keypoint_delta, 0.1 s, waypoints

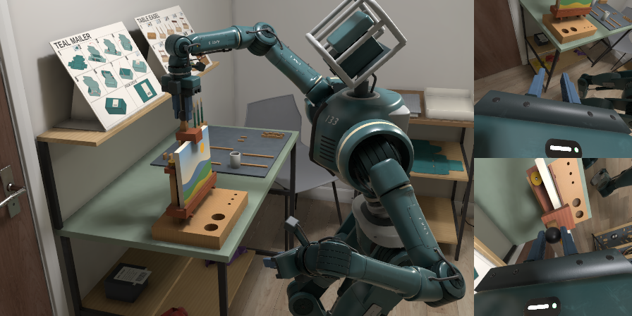R -176 475 1450, 0 100 0, 89 0 -46, 29. L 70 668 967, -48 48 73, 83 1 55, 32. Base. Camera 835, -1 39 92, 100 3 0

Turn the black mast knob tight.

R500499501493500503507500497 L500500500500501500500501500 B500500500
